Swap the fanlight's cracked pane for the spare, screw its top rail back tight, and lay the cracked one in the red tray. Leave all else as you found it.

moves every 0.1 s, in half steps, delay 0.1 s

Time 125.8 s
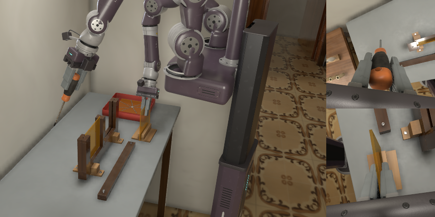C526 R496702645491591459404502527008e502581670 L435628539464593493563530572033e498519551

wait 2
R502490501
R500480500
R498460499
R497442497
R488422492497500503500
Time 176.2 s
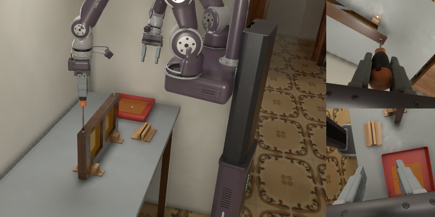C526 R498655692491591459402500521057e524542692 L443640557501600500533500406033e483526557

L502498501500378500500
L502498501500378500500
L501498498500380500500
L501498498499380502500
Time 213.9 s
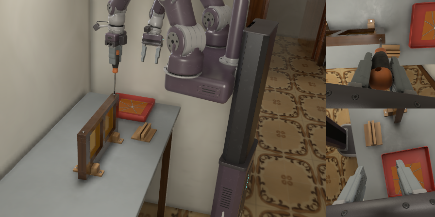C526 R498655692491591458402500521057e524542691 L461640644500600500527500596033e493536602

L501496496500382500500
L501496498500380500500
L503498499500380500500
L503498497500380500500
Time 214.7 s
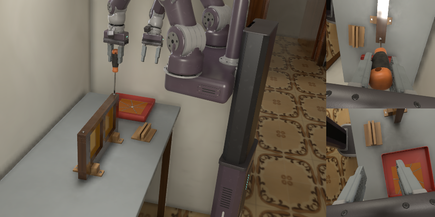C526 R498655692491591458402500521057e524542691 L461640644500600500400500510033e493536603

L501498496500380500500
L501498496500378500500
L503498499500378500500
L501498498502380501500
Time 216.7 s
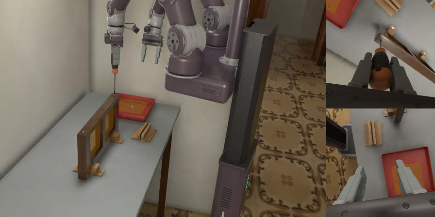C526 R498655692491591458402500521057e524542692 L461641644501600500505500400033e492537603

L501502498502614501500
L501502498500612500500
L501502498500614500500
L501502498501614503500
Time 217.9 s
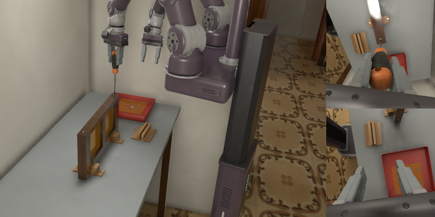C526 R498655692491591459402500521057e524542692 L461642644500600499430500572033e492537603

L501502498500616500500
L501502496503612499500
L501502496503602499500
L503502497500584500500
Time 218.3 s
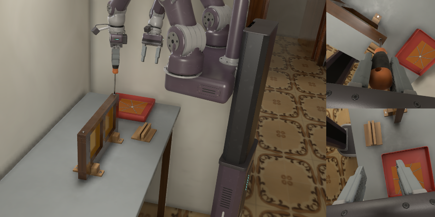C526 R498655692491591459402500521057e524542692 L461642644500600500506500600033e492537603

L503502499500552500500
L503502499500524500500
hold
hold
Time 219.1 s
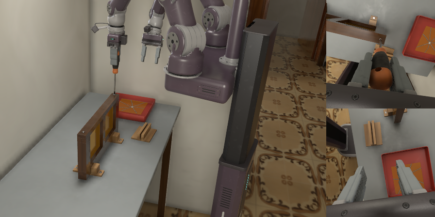C526 R498655692491591458402500521057e524542691 L461639644500600500512500599033e493536602

R498490487499504504500 L503464497502496501500
R494480475498508506500 L504472495504494499500
R485462457494512511500 L505478491508482494500
R477446439493518514500 L507478492516468491500
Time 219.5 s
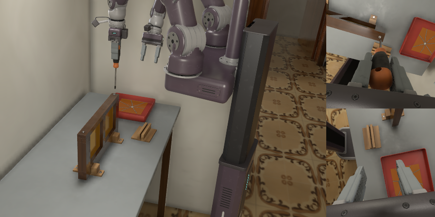C526 R496651688485589457404496526057e526538689 L461634644501600503505497600033e494532599

R470432424489524519500 L512484489522450486500
R467422412486526523497 L515488486527436482500
R467416408485526524500 L518494485530430475500
R468418410483526524500 L518498485531430471500
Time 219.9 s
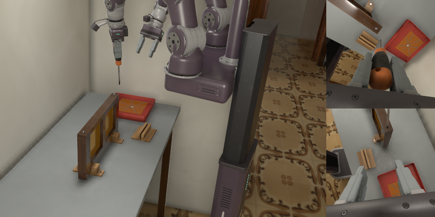C526 R489636671464582455411485544054e531526676 L464632642508597524462481590033e494528591

R469426419484524522500 L515502488527436471500
R473436431485520518500 L512502489522446474500
R479452450488514515500 L509500493516462478500
R488468468490508509500 L506498496509476486500
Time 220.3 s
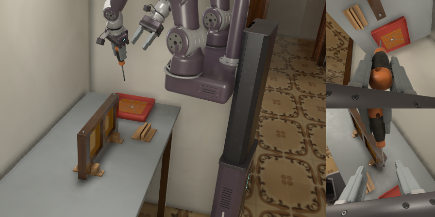C526 R483622656447571454422479558054e537519665 L467632640513588545425479563033e494528585

R495482483 L505498498505488493500
hold
R501498498499500502500
hold
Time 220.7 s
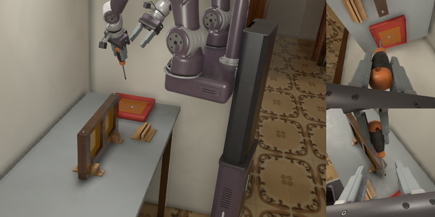C526 R482621655446570454422479559054e538519664 L467632640513588546423480560033e494528584

R503498497
R501500496
R494508492e498502499 Le494494506
R486518485500500500495
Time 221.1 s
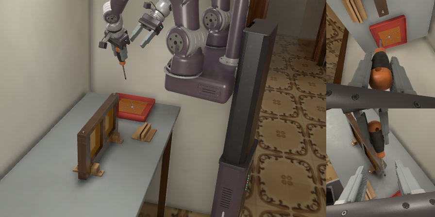C526 R482622655446570454422479559054e538519664 L467632640513588546423480560033e493528585

R473534474
R466548465
R466548465
R469542468
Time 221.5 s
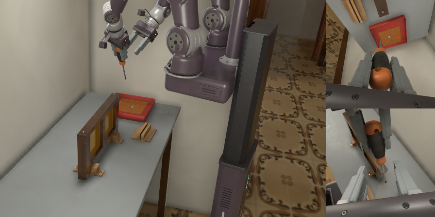C526 R475631649446570453422479559049e529526663 L467632640513588546423480560033e493527585

R474536472
R478530478
R484522484
R489514488
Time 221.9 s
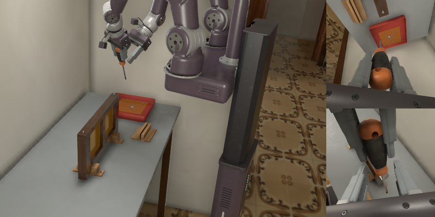C526 R470638644446570453422479559049e522532662 L467632640513588546423480560033e493527585

hold
R499500497
hold
R503498499500500500460
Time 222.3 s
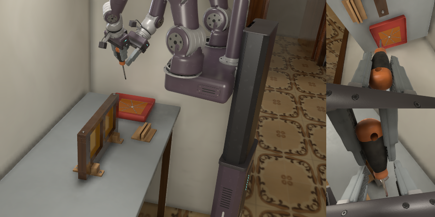C526 R469639643446570454422479559049e521533662 L467632640513588546423480560033e493527585

R503498499500500500460
R503500499500500500460
hold
hold
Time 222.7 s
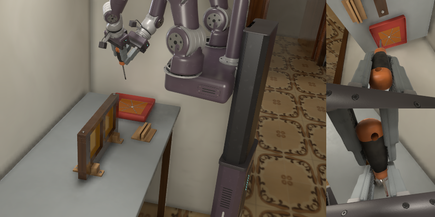C526 R469639643446570453422479559028e521533662 L467632640513588546423479560033e493527585

R501498498
hold
hold
L503498499500500500519
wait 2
R503498499
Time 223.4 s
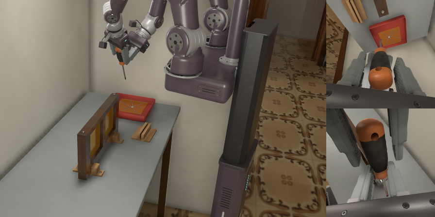C526 R469639643446570454422479559028e521533662 L467632640513588546423480560052e493527585

L501490492
L499472485
L495448473
L491424459
L490420456
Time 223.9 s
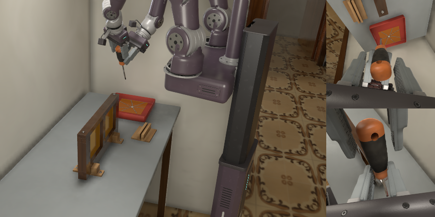C526 R469639643446570453422479559028e521533662 L466625636513588546423479560052e497521579

L492434463
L497460478
L499482491
hold
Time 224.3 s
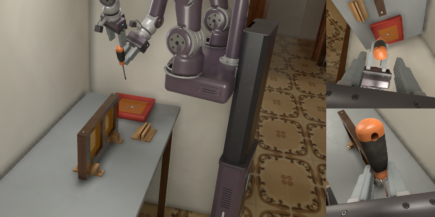C526 R469639643446570454422479559028e521533662 L464613629512588546423479560052e500517574

hold
hold
B497503504
B489510516
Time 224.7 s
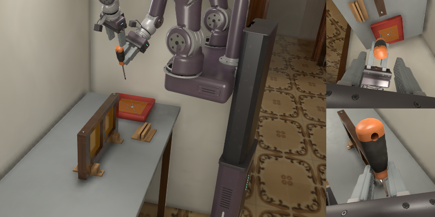C526 R469639643446570453422479559028e521533661 L464613630513588546423480560052e501517573

B477520533
B466529548
B459536557
B456538561
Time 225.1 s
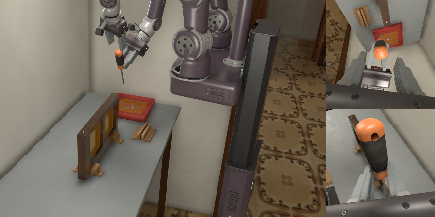C526 R470639622451570448416479551028e521532640 L467613608508588547417480552052e512516551

B458537560
B464532552
B473524539
B485513522
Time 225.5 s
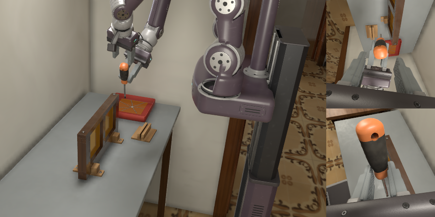C526 R478638584460570441409479536028e522533616 L477613570500587548410479537052e527517526

hold
hold
R494502506500500500500
hold
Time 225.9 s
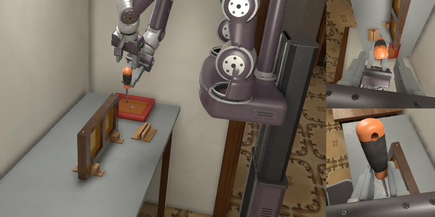C526 R478639582461570440408479535028e523533614 L478613568499588548409480535052e528517524

hold
hold
R506496496
hold
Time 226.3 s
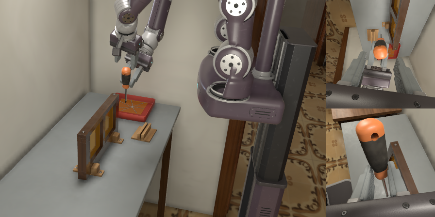C526 R479639581461570440409479534028e523533614 L478613567499588548409479535052e529517524

hold
hold
R503510492505490504500 L500496489500496500500
R507524481509476510500 L496494475500492500500
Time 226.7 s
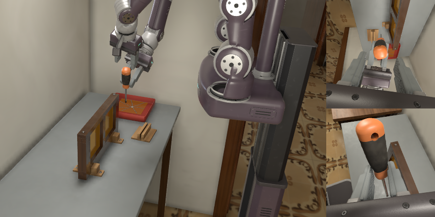C526 R478639582461570440408478534028e522533614 L477613567499588548409480535052e529517524

R509544467515456518500 L486492455500486500500
R511564457520438526500 L476490436500480500503
R510582448525422532500 L467486419500474500500
R511592445527412537500 L465484407500470500500
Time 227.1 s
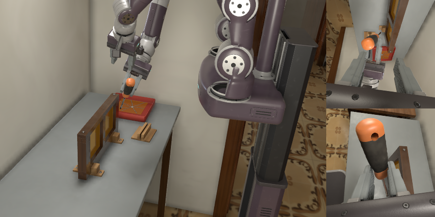C526 R479650574473573437407463496028e515544610 L474612557493588548405480524055e530516519

R512594443528406542500 L468484410500470500500
R513592443525406543500 L473486425500474500500
R513592445523406542500 L482490447500482500500
R512594447522406541500 L490494467499490502500
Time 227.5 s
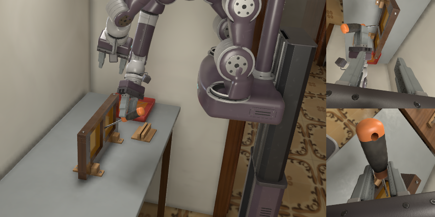C526 R482673560496581442454447429028e507561599 L466609538484587546402480504055e530515514

R507592450519406543500 L496496486499496502500
R507592450516404544500
R508594448514402545500
R505594449514404545500
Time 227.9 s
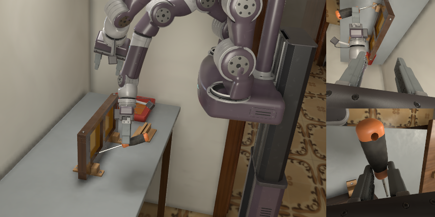C526 R483691551506588452518452414028e505579586 L466608537482587546402479502055e531515513

R503592448512404544500
R501588449511408542500
R502580458507424534500
R502572471505444527500
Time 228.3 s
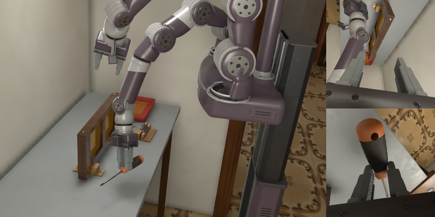C526 R483710540508593465579473446028e508598575 L466608536482587546402479502055e531515513

R500560483502466518500
R500548494501484509500
R500538500
R500532500
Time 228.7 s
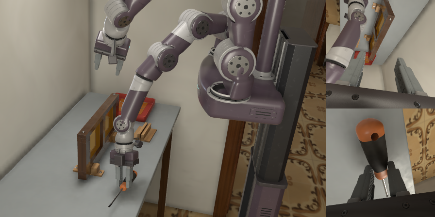C526 R483723537506595469592482464028e510610573 L466608536482587546402479502055e530515513

R500522500
R502512501
R499504502
hold
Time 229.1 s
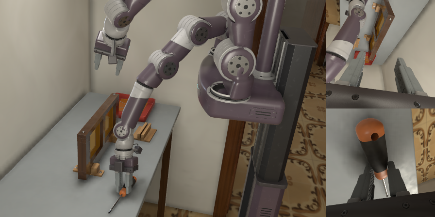C526 R483727536506595469592483464028e511614574 L466608536483587546402479502055e530515513

hold
hold
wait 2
L503498503
L502498505
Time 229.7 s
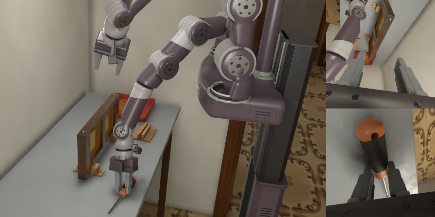C526 R483727536506595468592482464028e511614574 L466608536483587546402479502055e530515513

hold
hold
hold
R503500503500500500521
hold
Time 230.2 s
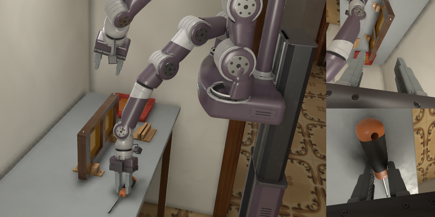C526 R483727536506595468592482464028e511614574 L466608537483587546402479502055e530515513

R502498501
hold
R501492503
R502484507
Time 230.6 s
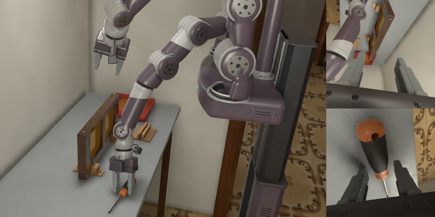C526 R483728536506595468592482464049e511614574 L466608537483587546402479502055e530515513

R500468511
R498450516
R498430518500500500506e484422503 Le498502499
R498412518
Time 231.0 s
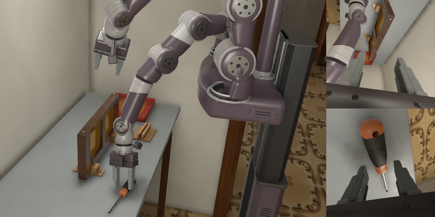C526 R483720539506595468592482464049e509603575 L466608537483587546402479502055e530515513

R500406513500500500512
R501408509
R502424505501500498503
R503446503
